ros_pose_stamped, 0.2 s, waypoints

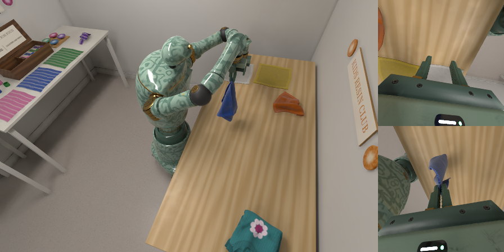R 452 15 1162, 0 0 -100, 100 -2 0, 6. L 453 266 1009, 0 0 -100, -100 0 0, 46. Base. Camera 588 -836 1894, -27 54 -80, 93 34 -8
right_pose: {position: {x: 0.4521, y: 0.0146, z: 1.1619}, orientation: {x: -0.716, y: -0.698, z: 0.001, w: 0.001}}
right_gripper: {position: 0.0057}
left_pose: {position: {x: 0.4531, y: 0.2658, z: 1.0087}, orientation: {x: 0.708, y: -0.706, z: -0.002, w: 0.001}}
left_gripper: {position: 0.0457}
base: {forward: 0.0000, left: 0.0000, turn_left: 0.000}

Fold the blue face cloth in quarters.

right_pose: {position: {x: 0.4616, y: 0.0457, z: 1.1604}, orientation: {x: -0.707, y: -0.708, z: -0.003, w: 0.001}}
right_gripper: {position: 0.0073}
left_pose: {position: {x: 0.4538, y: 0.2772, z: 1.0101}, orientation: {x: 0.711, y: -0.703, z: -0.002, w: 0.001}}
